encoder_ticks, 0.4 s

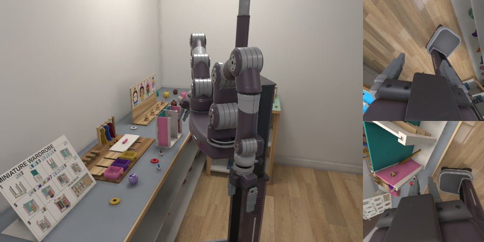R joints 96 45 -3 138 -93 -24 81, 121 -472 199, 41 -2 -91, -91 -10 -41, 24. L joints 95 -2 53 126 1 3 -77, 43 374 207, 0 -1 -100, 33 -94 1, 94. Torso joints 845. Base. Camera 388 1180 867, -15 -91 -38, -99 16 -1
3141,2564,2013,3616,988,1773,2974,24,3130,2031,2650,3483,2059,2080,1177,94,845,0,0,2048

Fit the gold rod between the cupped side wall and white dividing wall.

3213,2656,2024,3558,949,1658,3080,24,3130,2031,2652,3481,2061,2079,1175,94,845,0,0,2048
